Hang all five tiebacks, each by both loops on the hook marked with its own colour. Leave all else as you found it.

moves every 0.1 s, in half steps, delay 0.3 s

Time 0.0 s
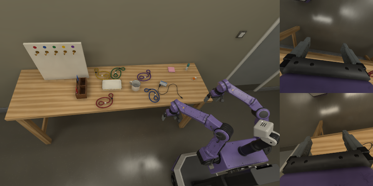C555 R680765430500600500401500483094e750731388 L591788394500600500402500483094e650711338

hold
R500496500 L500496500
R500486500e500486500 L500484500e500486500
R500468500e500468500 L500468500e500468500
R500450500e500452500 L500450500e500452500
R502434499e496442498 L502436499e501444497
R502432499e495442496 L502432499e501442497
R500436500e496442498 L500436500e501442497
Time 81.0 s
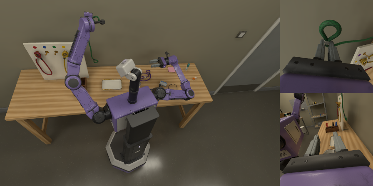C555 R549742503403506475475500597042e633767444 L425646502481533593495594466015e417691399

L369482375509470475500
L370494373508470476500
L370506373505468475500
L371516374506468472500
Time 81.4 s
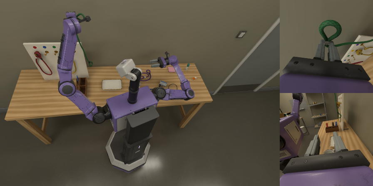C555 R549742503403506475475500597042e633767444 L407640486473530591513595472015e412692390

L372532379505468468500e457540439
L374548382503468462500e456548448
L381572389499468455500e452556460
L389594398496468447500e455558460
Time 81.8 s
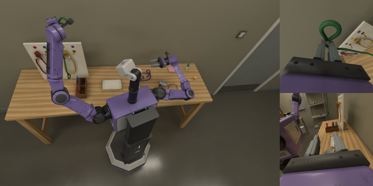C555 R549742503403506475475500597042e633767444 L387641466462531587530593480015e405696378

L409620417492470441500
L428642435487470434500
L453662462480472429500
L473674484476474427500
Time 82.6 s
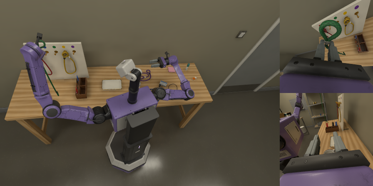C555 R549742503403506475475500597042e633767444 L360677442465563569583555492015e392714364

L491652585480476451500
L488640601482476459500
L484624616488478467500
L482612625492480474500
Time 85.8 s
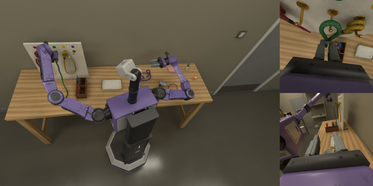C555 R549742503403506475475500597042e633767444 L354737486493589546599500516015e387724390

L498522518
hold
hold
hold
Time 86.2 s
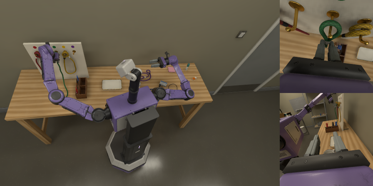C555 R549742503403506475475500597042e633767444 L354743491493589546599500516015e387726393

hold
hold
L500502500499500498517
hold
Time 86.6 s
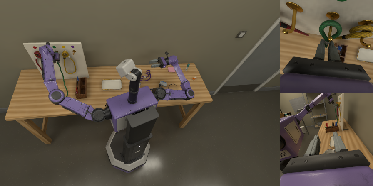C555 R549742503403506475475500597042e633767444 L354743491492588546599500516015e387727393

hold
L500500500
L501498497500500500510
L503490483499496498500
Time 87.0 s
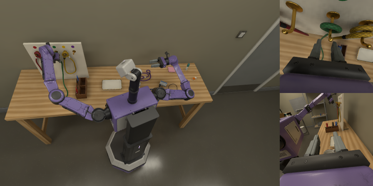C555 R549742503403506475475500597042e633767444 L354744491493588546599499516032e387727394

L505480463498488494500
L507472428496466483500
L512472399496442472500
L515490385492414459500
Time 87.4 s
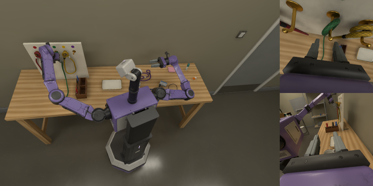C555 R549742503403506475475500597042e633767444 L354743490493589546599499517042e387727393

L513514386490392449500
L510540400487376444500
L506556415487366444500
L506570426485362448500
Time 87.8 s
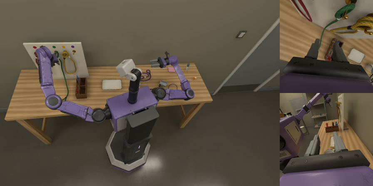C555 R549742503403506475475500597042e633767444 L356740473493591540583483554042e385727380

L505576435484360451500e491540465
L505584439483358456500
L503588443482358459500
L502596446481358464500
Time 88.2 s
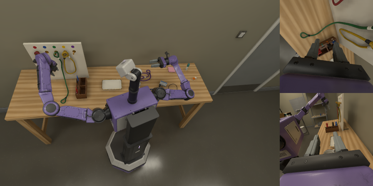C555 R549742503403506475475500597042e633767444 L357750461495596529518472594042e383732372

L502600448480358470500
L502608453481358474500
L503616457480360480500
L503626465480366484500
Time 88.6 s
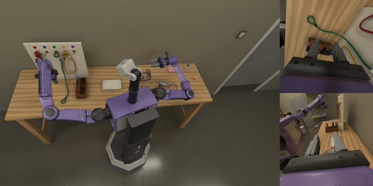C555 R549742503403506475475500597042e633767444 L357762453497598518450483585042e382737368

L502628470482376491500
L501610480486400493500
L503584486491428497500
L502550492494458499500
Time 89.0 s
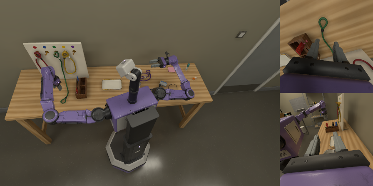C555 R549742503403506475475500597042e633767444 L357783446499600504402498520042e382743364

L501524494497480499500
L499508498
hold
hold
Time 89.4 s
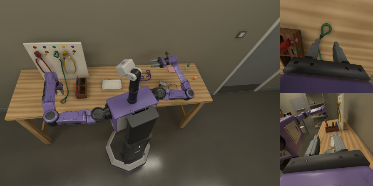C555 R549742503403506475475500597042e633767444 L358794444500600500401500489042e382745364

hold
L506506508500516500497
L514514517500532500496
L522530529500554500500
L527546537502568499500
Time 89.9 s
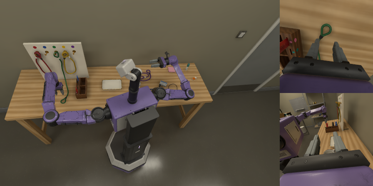C555 R549742503403506475475500597042e633767444 L357794444500600500401500488042e382745364

L525568534503564501500
L519586526503550501500
L512592514501530502500
L507588507
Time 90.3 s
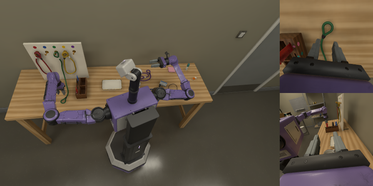C555 R549742503403506475475500597042e633767444 L360798448500600499401500511038e381745367

L503570501
L500548500
L500526500
L500512500502500499462
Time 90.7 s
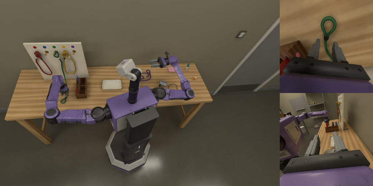C555 R549742503403506475475500597042e633767444 L362812451500600500405500533038e381748370

hold
hold
hold
hold
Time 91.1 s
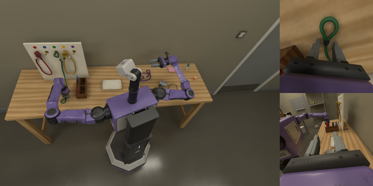C555 R549742503403506475475500597042e633767444 L363818451500600500406500533033e381749370

hold
L499482503504510502500
L499462506511522502500
L497428514523548509500
L496400522535572513500
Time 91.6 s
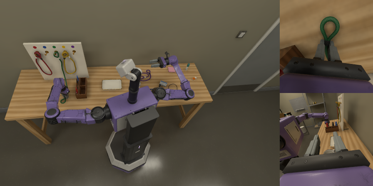C555 R549742503403506475475500597042e633767444 L363818451500600501406500534016e381749370

L492380532544594523500
L491374537548606533500
L490374543551612545500
L489378545551612555500
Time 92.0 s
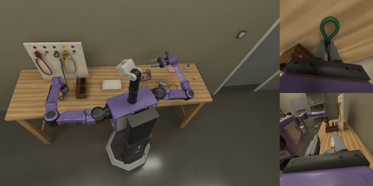C555 R549742503403506475475500597042e633767444 L362807453497599514418490556016e382748365

L488380547550610565500
L489384548550606575500
L487384549549600585500
L487386549549594592500
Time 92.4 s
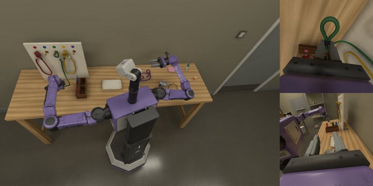C555 R549742503403506475475500597042e633767444 L360785461492588547477452585016e384748354

L487384552546586599500
L486382555544578606500
L484382559542568611500
L484382563541558612500
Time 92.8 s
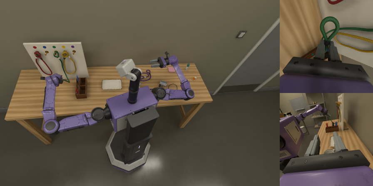C555 R549742503403506475475500597042e633767444 L359769468488569571538437568016e386749350

L484390566538546604500
L485402565532534592500
L486426555525522570500
L492450542517512547500
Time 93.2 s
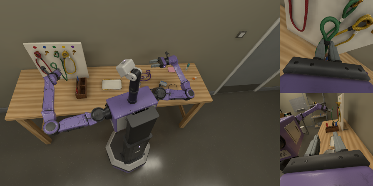C555 R549742503403506475475500597042e633767444 L356751477485542589588465531016e386749349

L495472525509506525500
hold
hold
hold
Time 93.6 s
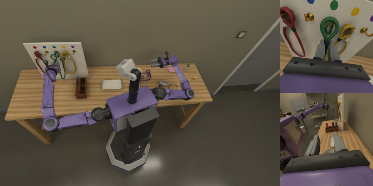C555 R549742503403506475475500597042e633767444 L354738486484523596599499517016e384746354

hold
hold
hold
hold
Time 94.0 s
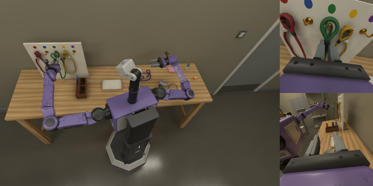C555 R549742503403506475475500597042e633767444 L354738486484522596599500516016e384746355

hold
hold
hold
hold
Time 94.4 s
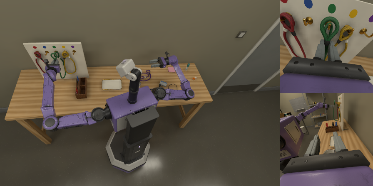C555 R549742503403506475475500597042e633767444 L354738486484522596599500516016e384746355

hold
L498502508
L497502517
L497506531
L495508539e489498534
